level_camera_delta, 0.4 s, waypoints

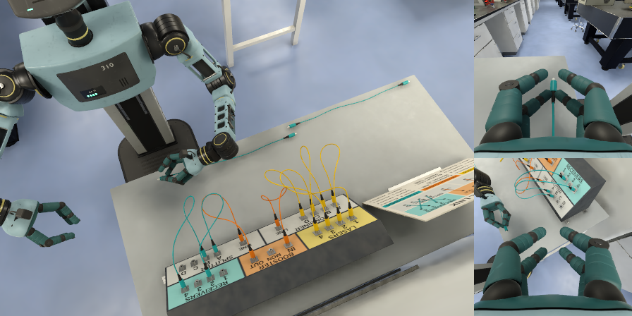R -430 777 152, 70 71 -10, -14 0 -99, 19, tips 19 -17 131, 19 18 131, -19 18 131, -19 -18 131. L -260 994 367, -89 34 -30, -32 0 95, 14, tips 19 15 131, 19 -15 131, -19 -9 129, -19 11 129. Base. Camera 1075, -3 92 39, 100 3 0

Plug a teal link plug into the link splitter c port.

R500500500500500500499m500500500r500500500 L498371474508496483501t500500500i500500500m500507497r500489495 B500500500
